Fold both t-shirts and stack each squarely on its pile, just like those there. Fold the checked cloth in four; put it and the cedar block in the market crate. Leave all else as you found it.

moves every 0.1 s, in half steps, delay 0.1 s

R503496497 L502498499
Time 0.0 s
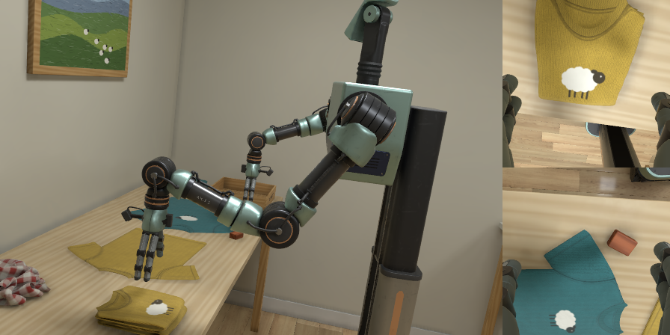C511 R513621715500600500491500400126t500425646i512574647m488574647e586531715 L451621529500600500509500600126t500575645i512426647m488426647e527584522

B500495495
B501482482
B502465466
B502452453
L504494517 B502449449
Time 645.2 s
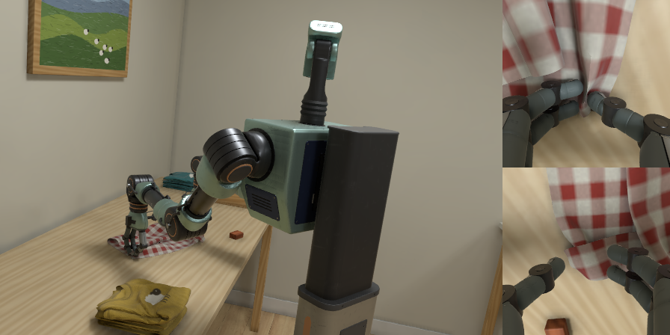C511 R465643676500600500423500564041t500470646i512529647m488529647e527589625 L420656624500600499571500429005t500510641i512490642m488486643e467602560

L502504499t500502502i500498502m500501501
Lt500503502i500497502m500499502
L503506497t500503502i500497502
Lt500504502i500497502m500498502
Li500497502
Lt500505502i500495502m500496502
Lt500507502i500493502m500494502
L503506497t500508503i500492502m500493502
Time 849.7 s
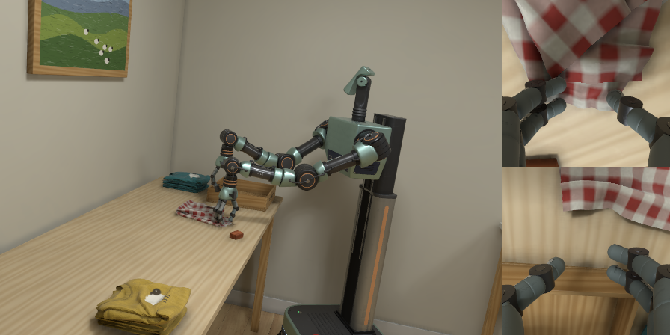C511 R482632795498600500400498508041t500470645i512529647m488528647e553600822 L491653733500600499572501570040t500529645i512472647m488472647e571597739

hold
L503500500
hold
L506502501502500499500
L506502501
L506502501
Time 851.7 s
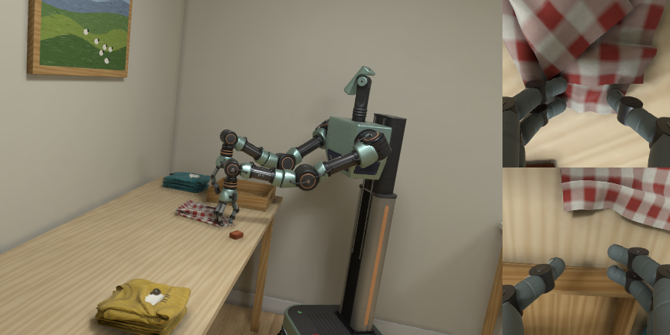C511 R482632795498600500400498507041t500470645i512529647m488528647e553600822 L492655733500600500571500570039t500529645i512473646m488472646e571598739

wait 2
Lt500499500i500499501
L506508501t500495499i500503500m500504499
Lt500489497i500507499m500508498
L506506501t500483495i500512498m500513497
Lt500480493i500516496m500516496
L506506501500500500500t500486495i500513497
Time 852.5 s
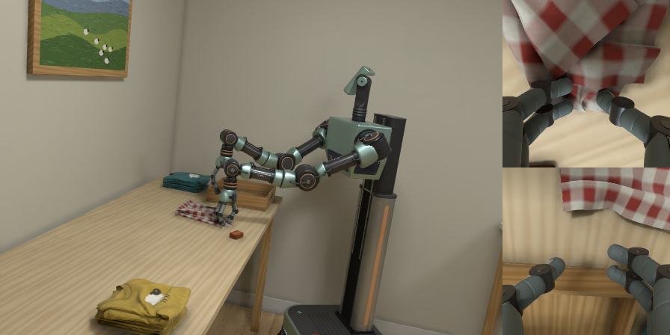C511 R482632795498600500400498508041t500470645i512529647m488528647e553600822 L491655732499600500571501570017t500515642i512481644m488482644e571598739

Lt500493499i500508499m500508499
L504502502t500501502i500502501m500502501
L504502502t500503503i500499502m500500501
R503498500 L503506500t500506504i500496503m500497502
Lt500508504i500494504m500494503
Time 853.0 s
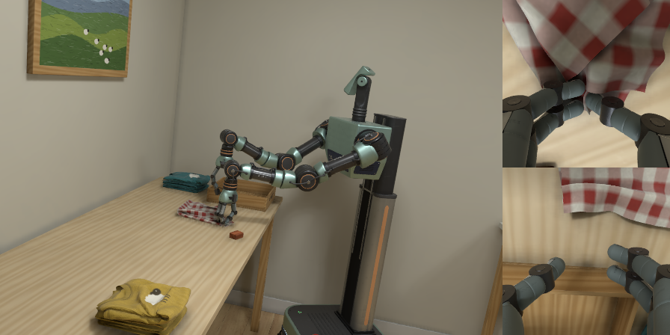C511 R482632795498600500400498508041t500470645i512529647m488528647e553600822 L491656732499600500571501570002t500509642i512491642m488490643e572598739

Lt500509504i500492504m500493503
Lt500506503i500494503m500495502
Lt500505503i500494504m500496503
Lt500504502i500495503m500497502
L504508499t500497500i500500501m500503500
Lt500490496i500505498m500507497
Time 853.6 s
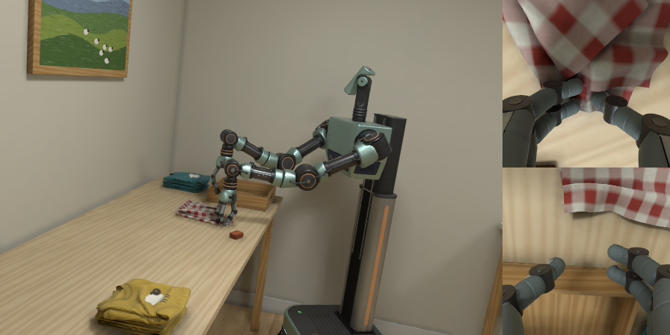C511 R482632795498600500400498508041t500470645i512529647m488528647e553600822 L491655732499600500571501570008t500513644i512489645m488487646e571598739

L503508497m500508497
Lt500491497i500506499m500507498
Lt500494498
Lt500490495i500507498m500507497
L504506502t500488494i500509497m500509496
L503506500t500484492i500512496m500512495
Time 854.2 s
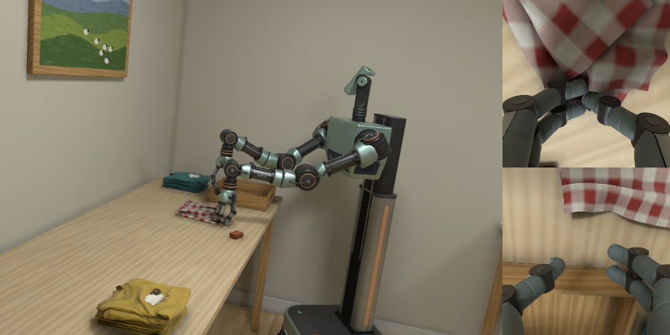C511 R482632795498600500400498508041t500470645i512529647m488528647e553600822 L491656732499600500571501570000t500506642i512493643m488493644e571597738

Lt500483490i500514494m500513494
Lt500483490m500513494
Lt500482490i500514494m500513494
hold
hold
Lm500513494
L503508500
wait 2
L503498500
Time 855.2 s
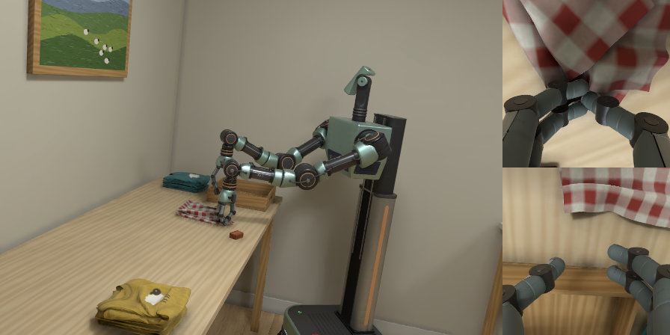C511 R482632795498600500400498508041t500470645i512529647m488528647e553600822 L491655732499600500571501570000t500505642i512494644m488495644e571597738

L506498501
L506492501
L506482501498502501500t500482489i500515493m500514493
L503476500
L503474503
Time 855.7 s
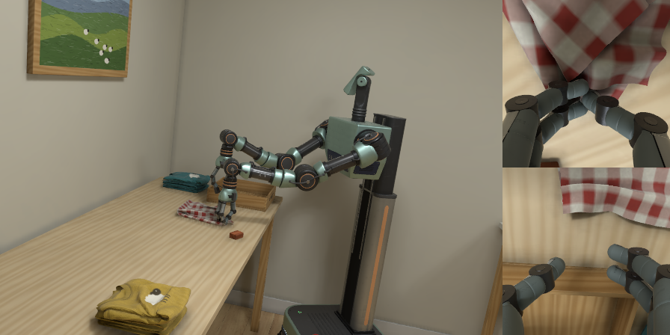C511 R482632795498600500400498508041t500470645i512529647m488528647e553600822 L491653732499600499572501569000t500505642i512494644m488495644e571598739

L503474503
L501474504
L501474504
L501474504
L501474507
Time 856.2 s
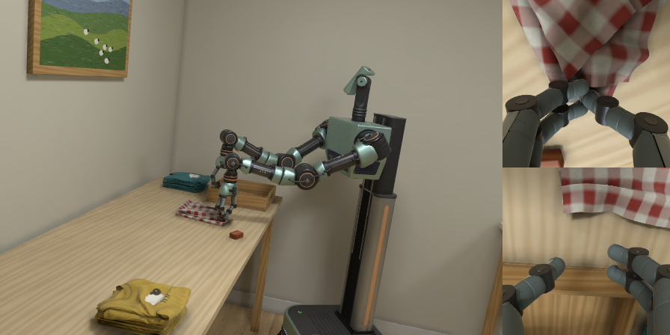C511 R482632795498600500400498508041t500470645i512529647m488528647e553600822 L491647732499600499572501569000t500505642i512494644m488495644e571597739

L501476507
L502482506
L501486504
hold
hold
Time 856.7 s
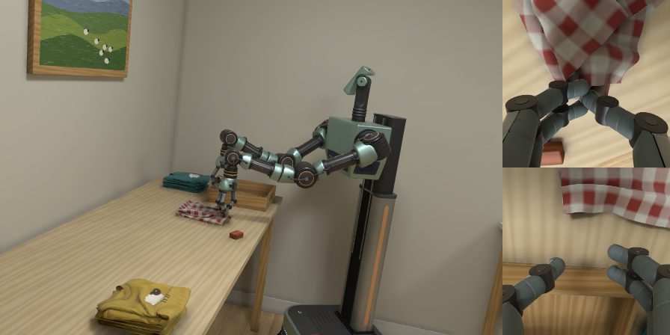C511 R482632795498600500400498508041t500470645i512529647m488528647e553600822 L490643734499600499572501569000t500505642i512494644m488495644e570595740

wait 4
L503494500
L501490502
L501484504
L501478507
L499472508
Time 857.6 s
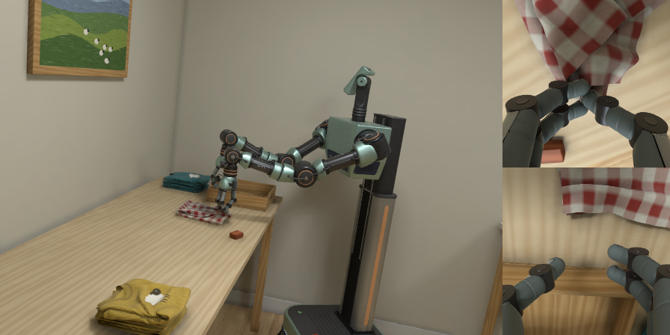C511 R482632795498600500400498508041t500470645i512529647m488528647e553600822 L490641734499600499572501569000t500505642i512494644m488495644e569594740

L496470508
L496470508
L498470510
L498468510
L498466510
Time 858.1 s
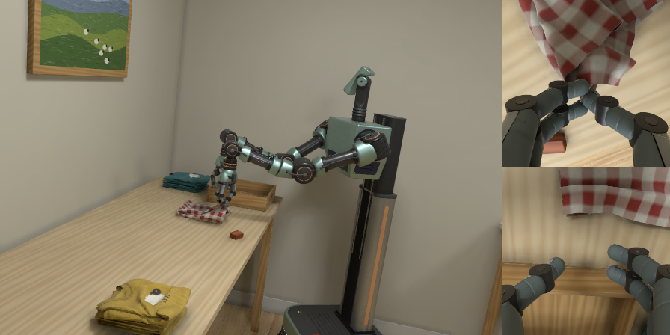C511 R482632795498600500400498508041t500470645i512529647m488528647e553600822 L488634737499600499572501569000t500505642i512494644m488495644e567590741

L498466510
L498468510
L498468510
L499468508
L499468508
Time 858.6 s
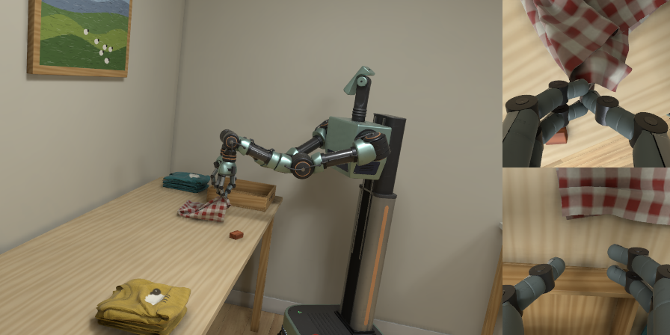C511 R482632795498600500400498508041t500470645i512529647m488528647e553600822 L487626739499600499572501569000t500505642i512494644m488495644e565585742

L496466508
L498470510
L499470508
L499474508
L499476506
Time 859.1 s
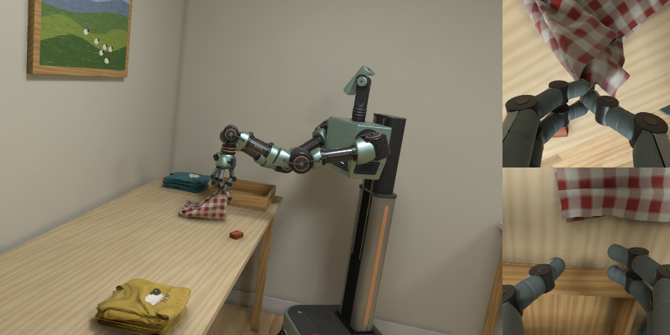C511 R482632795498600500400498508041t500470645i512529647m488528647e553600822 L486619741499600499572501569000t500505642i512494644m488495644e564581743

L501482504
L501486504
hold
L503496500
hold
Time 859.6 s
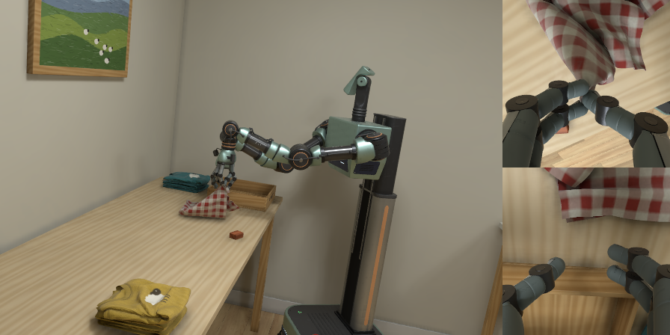C511 R482632795498600500400498508041t500470645i512529647m488528647e553600822 L485615742499600499572501569000t500505642i512494644m488495644e563577743

hold
hold
hold
L506498501
hold
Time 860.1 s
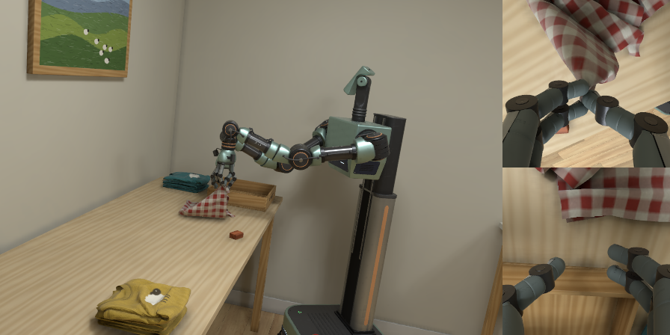C511 R482632795498600500400498508041t500470645i512529647m488528647e553600822 L485615742499600499572501569000t500505642i512494644m488495644e563577743

hold
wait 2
R503496500 L504494502
R503486500e497484500 L503486500e497480497
R503470500e498468501 L503470500e497464497
R503454500e496454501 L504454499e497450497
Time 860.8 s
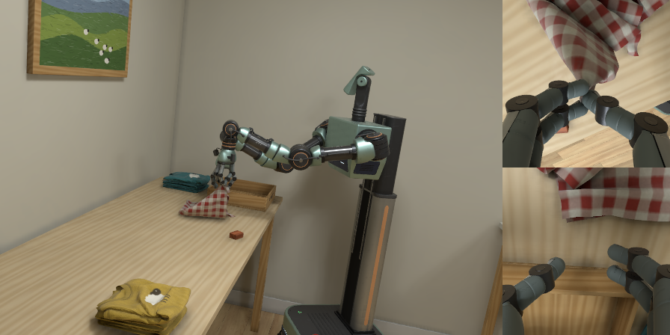C511 R482630795499600500400499508041t500470645i512529647m488528647e553598822 L485614742499600499572501569000t500505642i512494644m488495644e563575743

R503446500e496450501 L506446501e497446497
R503446500e494450499 L506446501e497446497
R503446500e496450501 L503448500e497444497
R503454500e496452501 L503454500e497448497
R501456502e496454501 L504456499e497450497
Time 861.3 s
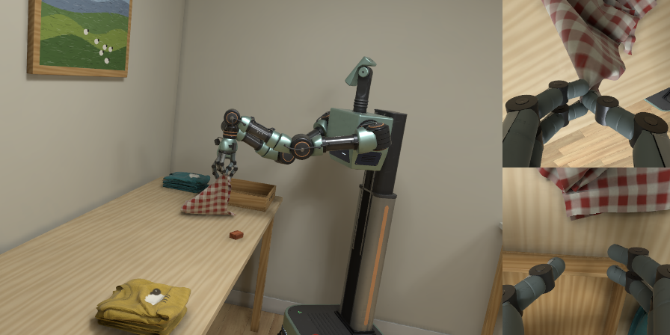C511 R482618795498600500400498508041t500470645i512529647m488528647e553588822 L485602742499600499572501569000t500505642i512494644m488495644e563565743

R501458502e497454503 L506458501e499452498
R503454500e498452501 L506454501e499448498
R503452500e497450500 L506450501e497446497
R503454500e497452500 L504452499e497448497
R503460500e498454501 L503462500e497452497
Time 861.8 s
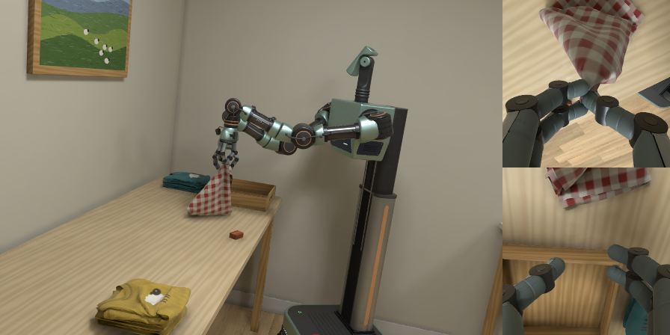C511 R482606795498600500400498508041t500470645i512529647m488528647e553575822 L485589742499600499572501569000t500505642i512494644m488495644e563551743

R503474500e500464503 L503476500e499462498
L506490501
hold
hold
hold
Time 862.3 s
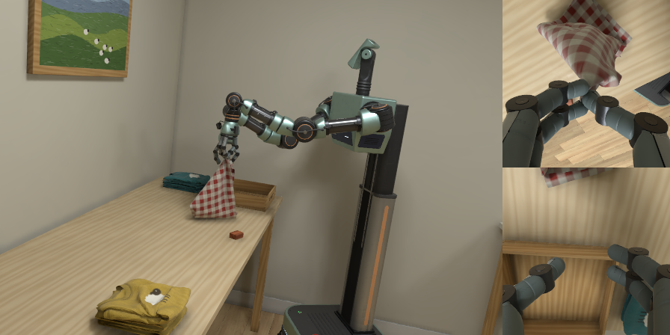C511 R482602795498600500400498508041t500470645i512529647m488528647e553571822 L485586742499600499572501569000t500505642i512494644m488495644e563548743

hold
hold
hold
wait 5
R503494500 L503492500
R503484500e496482501 L503484500e497476497
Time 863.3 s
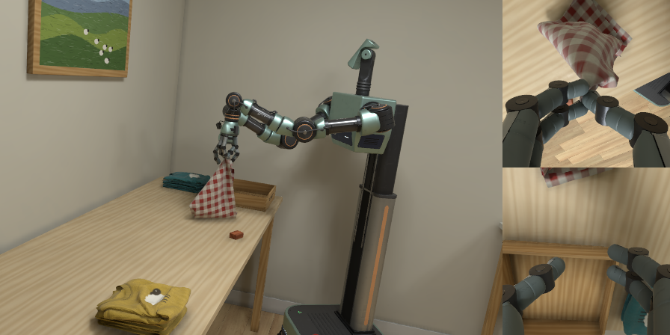C511 R482602795498600500400498508041t500470645i512529647m488528647e553571822 L485586742499600499572501569000t500505642i512494644m488495644e563548743

R503470500e497468500 L504472499e497464497
R503458500e498456501 L506460501e497454497
R504450502e496452501 L506450501e497446497
R504442502e494448499 L506440501e496440498
R503448500e496450501 L506448501e497444497
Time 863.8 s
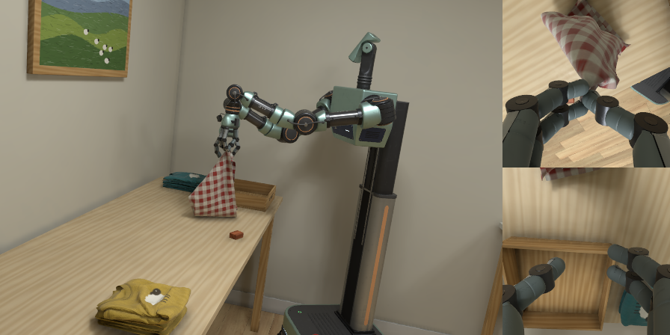C511 R482591796498600500400498508041t500470645i512529647m488528647e553561822 L485575742499600499572501569000t500505642i512494644m488495644e563538743

R502450499e496448501 L503448500e497444497
R503454500e496452501 L504454499e497446497
R503452500e496452501 L504452499e497448497
R503456500e496454501 L506458501e499450498
R503456500e496454501 L506456501e499450498
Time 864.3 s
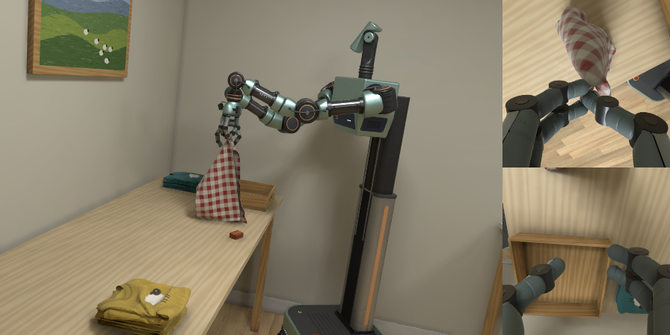C511 R482580795498600500400498508041t500470645i512529647m488528647e553551822 L485564742499600499572501569000t500505642i512494644m488495644e563528743

R503458500e496454501 L506456501e499450498
R503454500e496452501 L504452502e497448497
R503456500e496454501 L504456502e497448497
R504456502e497456503 L506458501e497450497
R504458502e497454503 L506458501e497450497
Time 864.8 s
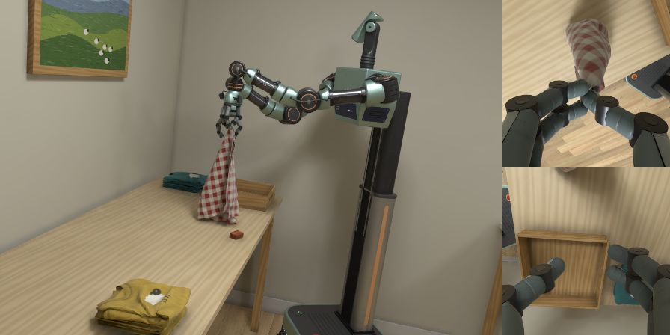C511 R482570795498600500400498508041t500470645i512529647m488528647e553540822 L485553742499600499572501569000t500505642i512494644m488495644e563517743

R503458500e497452503 L504458499e497448497
R503466500e498456501 L506466501e500454497
R503478500e498470501 L506480501e500468497
hold
hold
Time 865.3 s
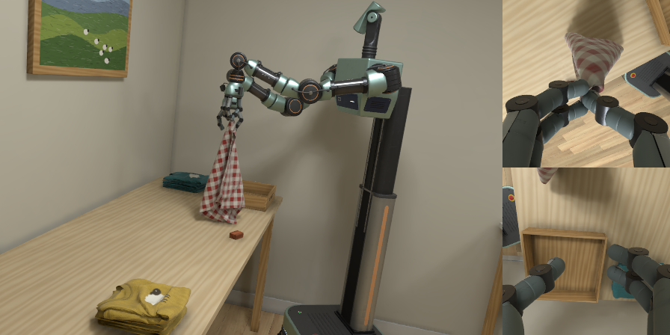C511 R482562795498600500400498508041t500470645i512529647m488528647e553530822 L485546742499600499572501569000t500505642i512494644m488495644e563508743

hold
hold
hold
hold
L506496501
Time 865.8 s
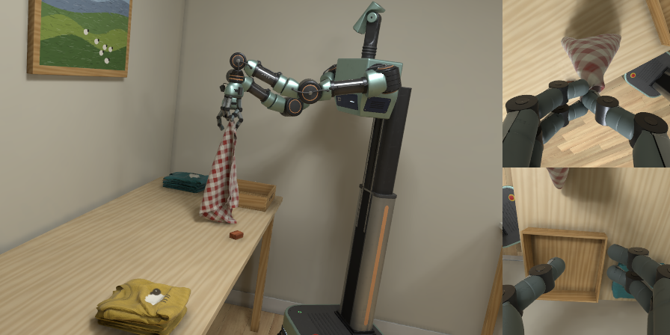C511 R482562795498600500400498508041t500470645i512529647m488528647e553531822 L485546742499600499572501569000t500505642i512494644m488495644e563508743

hold
hold
hold
hold
hold
